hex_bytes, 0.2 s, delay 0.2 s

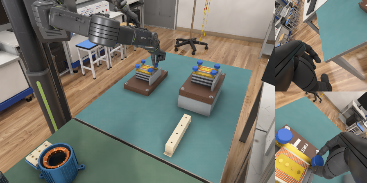R 84 509 958, 0 100 0, 56 0 83, 10, tips 11 23 105, 16 54 105, 5 38 59, -8 34 53, -18 34 47. L -46 436 1365, 0 100 0, -96 0 28, 16, tips 14 -20 90, 14 -59 92, 5 -36 62, -8 -34 55, -18 -33 50. Base. Camera 617, -2 58 81, 100 3 0

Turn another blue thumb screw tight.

800800800800800800C9A8047D87F57FE83E7F4800800800800800800800800800800800800800800800CF2800800800800800800800800800800800800800800800800800800
